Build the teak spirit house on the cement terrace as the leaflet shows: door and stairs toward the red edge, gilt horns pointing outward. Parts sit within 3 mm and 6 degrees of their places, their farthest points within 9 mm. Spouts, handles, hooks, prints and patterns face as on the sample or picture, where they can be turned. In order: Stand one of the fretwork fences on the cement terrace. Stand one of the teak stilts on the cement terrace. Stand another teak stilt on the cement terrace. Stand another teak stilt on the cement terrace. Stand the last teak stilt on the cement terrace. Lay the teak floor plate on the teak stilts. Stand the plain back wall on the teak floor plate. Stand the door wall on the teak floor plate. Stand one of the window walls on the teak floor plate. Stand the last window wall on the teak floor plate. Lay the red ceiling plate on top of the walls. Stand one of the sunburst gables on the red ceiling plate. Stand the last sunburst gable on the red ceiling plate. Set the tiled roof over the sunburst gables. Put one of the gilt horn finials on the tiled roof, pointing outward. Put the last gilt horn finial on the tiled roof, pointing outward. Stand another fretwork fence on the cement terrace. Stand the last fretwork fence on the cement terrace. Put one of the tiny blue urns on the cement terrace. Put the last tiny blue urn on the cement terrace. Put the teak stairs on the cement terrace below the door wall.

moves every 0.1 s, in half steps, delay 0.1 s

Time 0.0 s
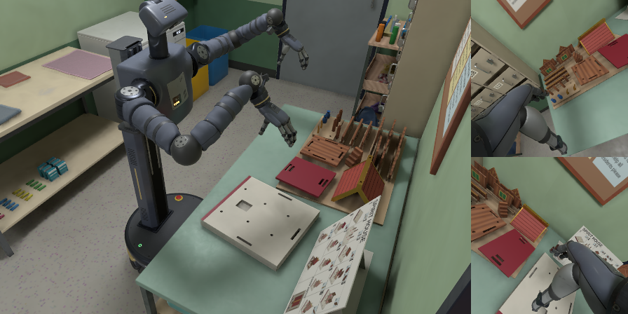C538 R539682514500600500591500458096t515488623i521606624m504606625r487607622l472604602e464664470 L568672641500600500410500543096t515512623i521394624m504394625r487393622l472396602e502667703

hold
R500494500 L500494500e500494500
R500480500e500480500 L500480500e500480500
R500464500e500466500 L500464500e500466500
R498458501e500458500 L497458499e500458500
R498464501e499464498 L499464498e498462501
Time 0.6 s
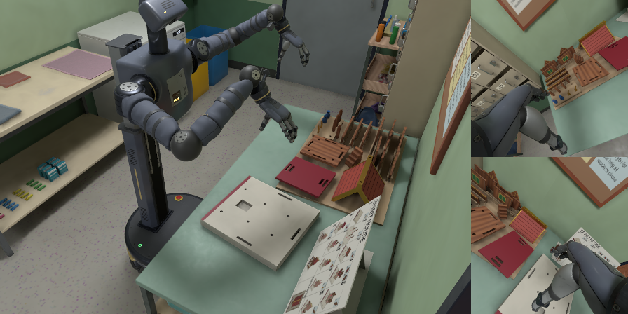C538 R539678514500600500591500458096t515488623i521606624m504606625r487607622l472604602e464660470 L568668641500600500410500543096t515512623i521394624m504394625r487393622l472396602e503663703

R499480498e499478498 L500478500e498476501
hold
R500500500
hold
hold
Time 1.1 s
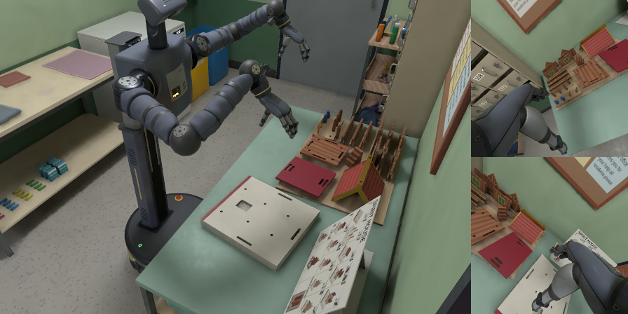C538 R538673514500600500591500458096t515488623i521606624m504606625r487607622l472604602e464655469 L568663641500600500410500543096t515512623i521394624m504394625r487393622l472396602e502657703

hold
R487504495502504504500
R469512490503508507500
R443524483507512510500e465488472
R422532475509518514500e446470457
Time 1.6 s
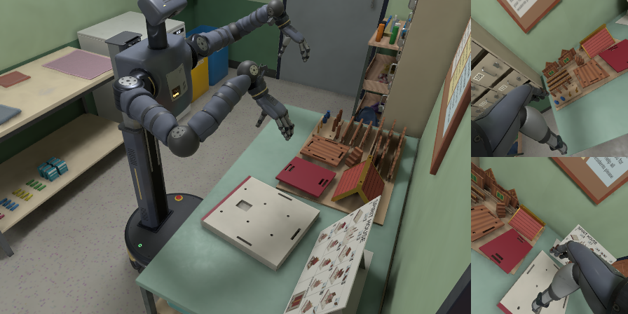C538 R534675513497600502589504454096t515488623i521606624m504606625r487607622l472604602e463655468 L568663641500600500410500543096t515512623i521394624m504394625r487393622l472396602e502657703

R409534470510522517500e432464455
R402538471512524521500e433478461
R402540471510524522500e429484463
R404540470510522522500e429496467
R402538471512522521500
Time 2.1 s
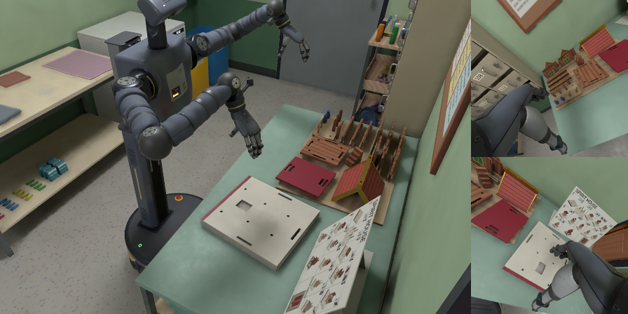C538 R510684506483598513577521439096t515488623i521606624m504606625r487607622l472604602e445649457 L568663641500600500410500543096t515512623i521394624m504394625r487393622l472396602e502657703

R400540470512524521500
R402542471512524521500
R404546474511524524500
R405550481511524524500
R406552484512524521500
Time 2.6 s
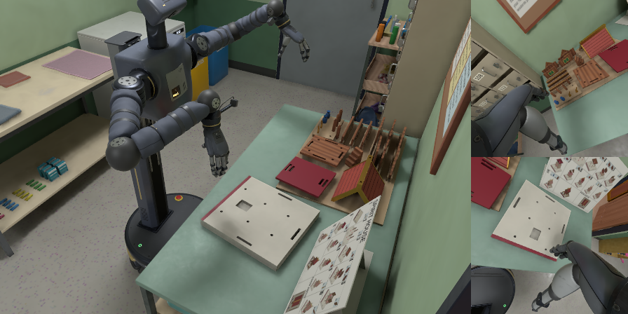C538 R480697498468590530553543427096t515488623i521606624m504606625r487607622l472604602e423653450 L568663641500600500410500543096t515512623i521394624m504394625r487393622l472396602e502657704

R405556487512526521500
R408560492511526524500
R411564498511524524500
R413568503512524521500
R417572511510520517500
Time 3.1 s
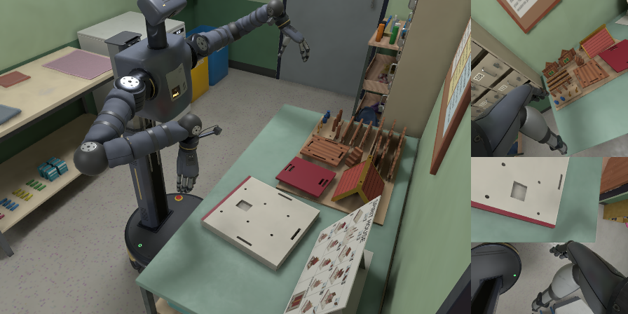C538 R455713497460578549524560424096t515488623i521606624m504606625r487607622l472604602e401657450 L568663641500600500410500543096t515512623i521394624m504394625r487393622l472396602e502657704

R419574516506514513500
R423576521504510509500
R428578525504510509500
R433580531504510509500
R437582536504510509500
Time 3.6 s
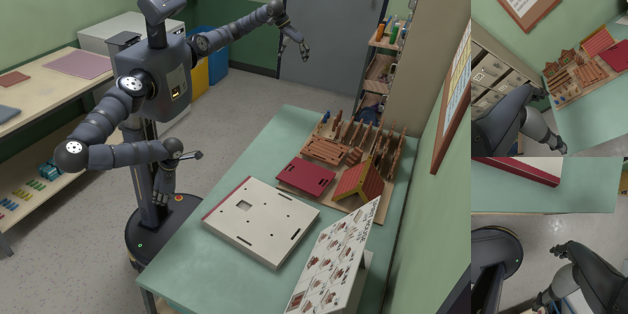C538 R435732502459570558508566426096t515488623i521606624m504606625r487607622l472604602e386658453 L568663641500600500410500543096t515512623i521394624m504394625r487393622l472396602e502657704

R441582539504510509500
R443584542504512509500
R446584545504512509500
R450584548503510507500
R451586547503510507500
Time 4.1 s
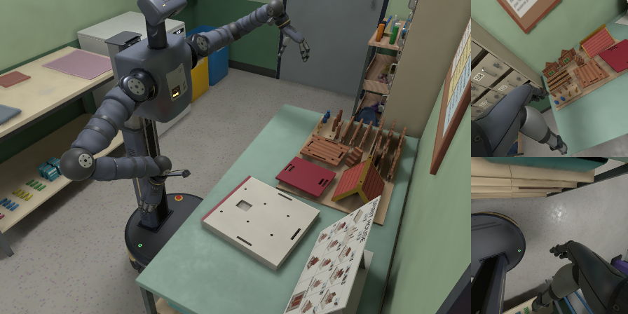C538 R419755514459563566494570429096t515488623i521606624m504606625r487607622l472604602e387665454 L568663641500600500410500543096t515512623i521394624m504394625r487393622l472396602e502657704

R451586547503510507500e532558507
R450584548503510507500
R451584547504510509500
R450584548504510509500
R450586548503510507500
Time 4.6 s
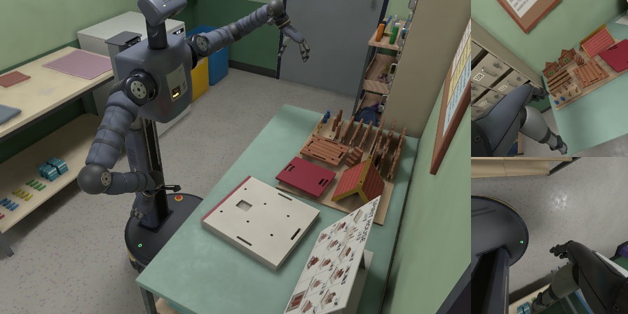C538 R405778528461557572482572433096t515488623i521606624m504606625r487607622l472604602e395682457 L568663641500600500410500543096t515512623i521394624m504394625r487393622l472396602e502658703

R450586548503510507500
R450584548504508509500
R450584548504510509500
R451586547503510507500
R450586548503510507500
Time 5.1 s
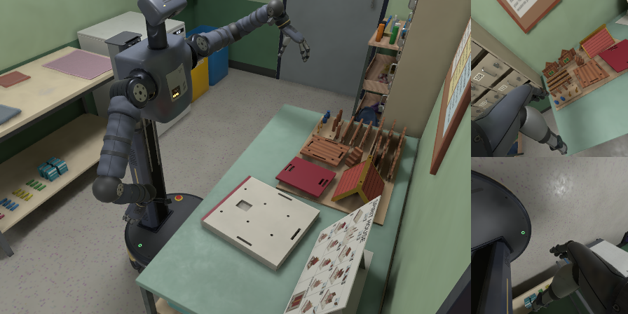C538 R390804543464550579469573440096t515488623i521606624m504606625r487607622l472604602e398701467 L568663641500600500410500543096t515512623i521394624m504394625r487393622l472396602e502658703

R450584548502510508500
R450584548502510510500
R451586547504510509500
R451586547503508507500
R451584545503508507500
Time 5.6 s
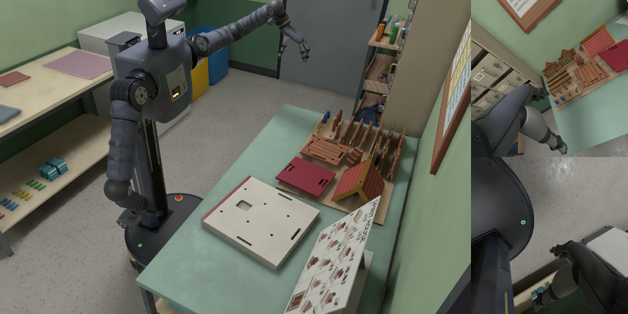C538 R378825555468544584458573446096t515488623i521606624m504606625r487607622l472604602e399719485 L568663641500600500410500543096t515512623i521394624m504394625r487393622l472396602e502658703

R457576540502508508500
R463570535501508506500
R469558528500506504500
R475542518500504504500
R485524509
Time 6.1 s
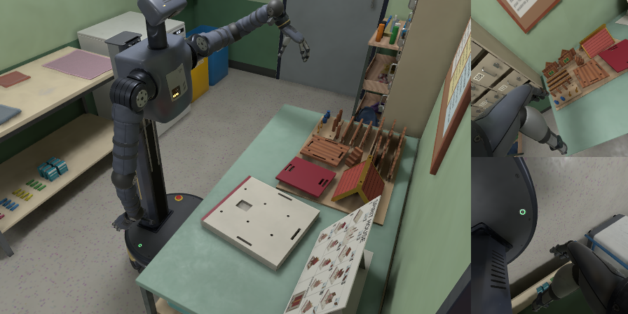C538 R366846567472539588449571452096t515488623i521606624m504606625r487607622l472604602e395731514 L568663641500600500410500543096t515512623i521394624m504394625r487393622l472396602e502658703

R491510504
hold
R500502496500500500500
hold
hold
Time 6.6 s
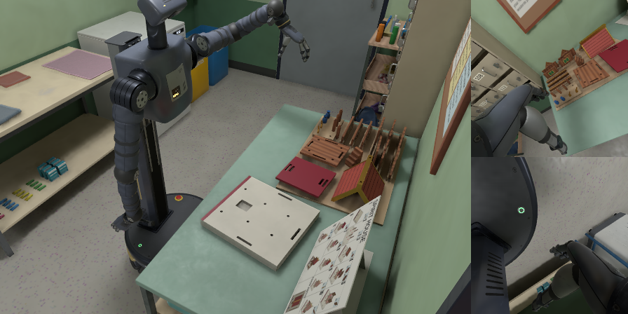C538 R364848568472539588448571453096t515488623i521606624m504606625r487607622l472604602e395732523 L568663641500600500410500543096t515512623i521394624m504394625r487393622l472396602e502658703

R500500500
E508499
E531495
E564489
E597484
E619481
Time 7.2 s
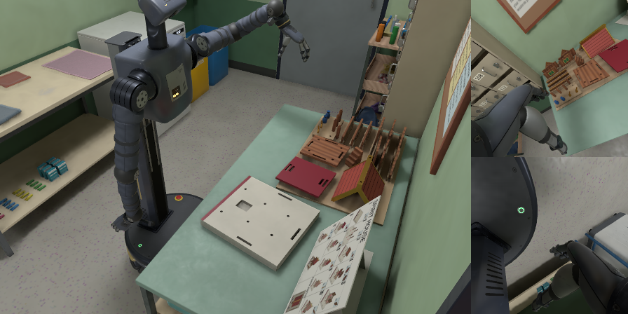C538 R364848568472539588448571452096t515488623i521606624m504606625r487607622l472604602e395732523 L568663641500600500410500543096t515512623i521394624m504394625r487393622l472396602e502658703

E625480
E613481
E585486
E550492
hold
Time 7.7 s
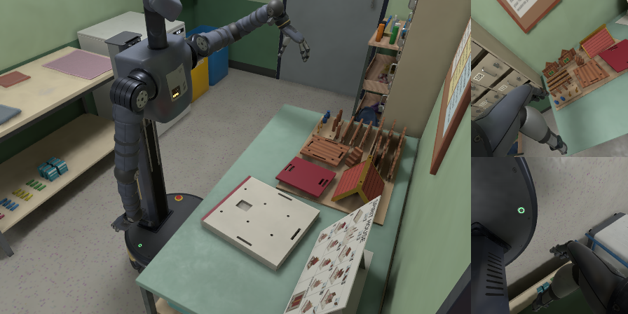C538 R364848568472539588448571452096t515488623i521606624m504606625r487607622l472604602e395732523 L568663641500600500410500543096t515512623i521394624m504394625r487393622l472396602e502658703

hold
hold
hold
hold
hold
L500488500
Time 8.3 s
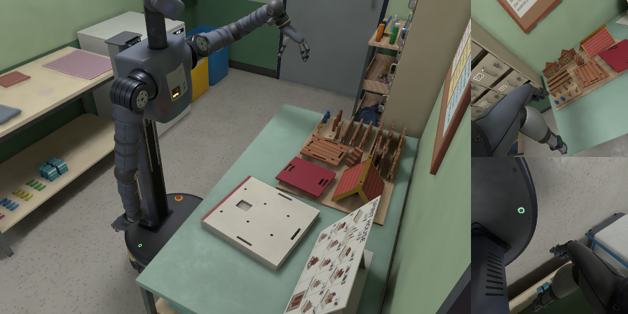C538 R364848568472539588448571452096t515488623i521606624m504606625r487607622l472604602e395732523 L568663641500600500410500543096t515512623i521394624m504394625r487393622l472396602e502658703

L500476500
L501472498
L501474498
L500484500
hold
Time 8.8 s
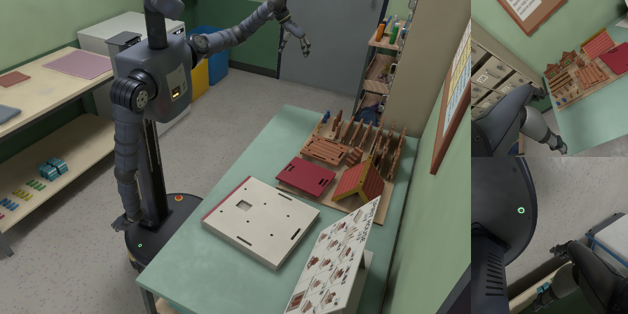C538 R364848568472539588448571452096t515488623i521606624m504606625r487607622l472604602e395732523 L568657641500600500410500543096t515512623i521394624m504394625r487393622l472396602e507660700

L498500499
hold
hold
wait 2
Li501500500r500508501l500501501
Li502500500m501500500r500538496l502520507
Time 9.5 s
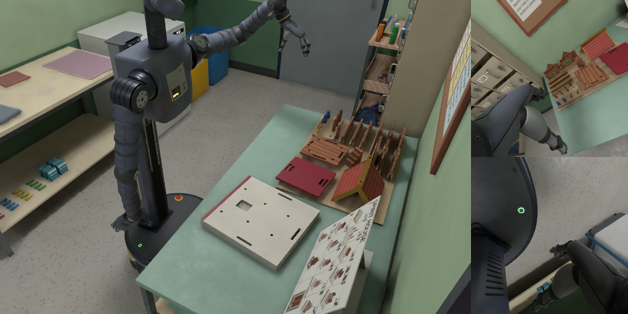C538 R364848568472539588448571452096t515488623i521606624m504606625r487607622l472604602e395732523 L568657641500600500410500543096t515512623i521394624m504394625r487393622l472396602e508660699

Li502500500m502500500r502563471l505552498
Lr502554450l507563471
Lr502527451l505542452
Lr501505472
hold
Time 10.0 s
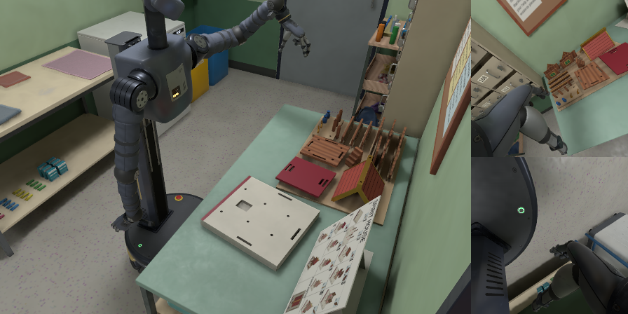C538 R364848568472539588448571452096t515488623i521606624m504606625r487607622l472604602e395732523 L568657641500600500410500543096t515512623i523394624m506394625r489460576l479462579e508660699

Ll500499496
L505504498t500492501i501511501m500508500r500500499l501499498
L515514493503500499500t500488501i501515501m500512500
L532532484503502497500t500488501i500513500m500512500
L552552475506502496500t500488500i500511500m500512500l500500499
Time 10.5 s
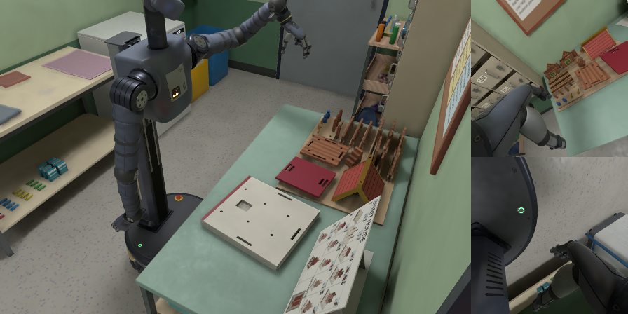C538 R364848568472539588448571452096t515488623i521606624m504606625r487607622l472604602e395732523 L570659640501600501410500543083t515503624i524407625m506403625r490460566l479461560e509661698

L564566466508502495500t500487500i500512500m500512500
L572572463509502493500t500487500i500513500m500512500
L572574463509502493500t500488500i500512500m500512500
L572574463509502493500t500489500i500512500m500512500
L572574463508502490500t500490500i500512500m500512500
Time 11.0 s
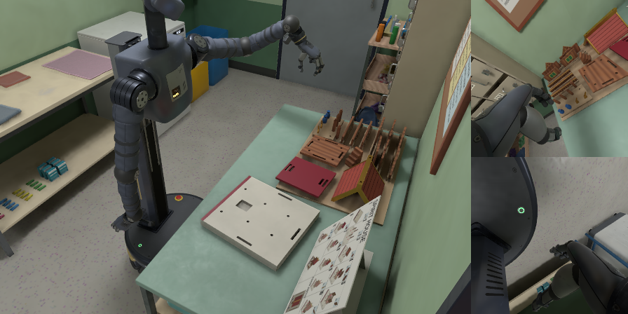C538 R364848568472539588448571452096t515488623i521606624m504606625r487607622l472604602e395732523 L589677631506599509411501545047t515485624i524425625m506421625r490460566l479461560e517670689

L572576463508502490500t500491500i500505500m500512500
L573576466509502493500t500491500i500504500m500505500
L574574464509502493500t500497500i500502500m500504500
L572574463509502493500t500496500
L572574463508502490500t500496499i500503499m500504499r500500499
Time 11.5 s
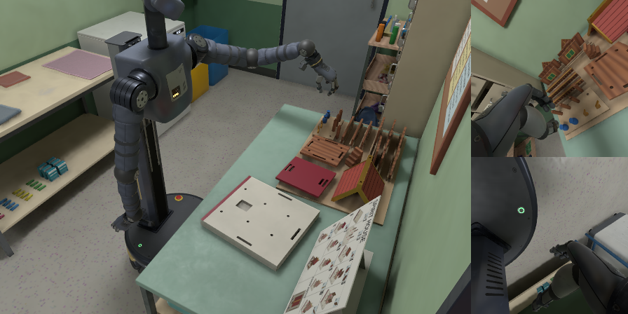C538 R364848568472539588448571452096t515488623i521606624m504606625r487607622l472604602e395732523 L609698621512598517412503547024t515473624i524435625m506434625r490460566l479461560e524679675

L574576464508502490500t500498500i500501500m500501500r500499500
L574576464510502491500
L571572465509502493500i500499500
L568570466507502492500
L557558473507502492500
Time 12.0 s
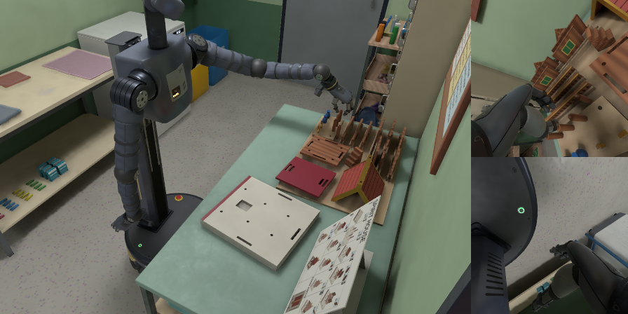C538 R364848568472539588448571452096t515488623i521606624m504606625r487607622l472604602e395732523 L627716613518595524413504549021t515471624i524436625m506435625r490459566l479461559e531684655

L539540481
L521520491501500496500
L507508498
hold
hold
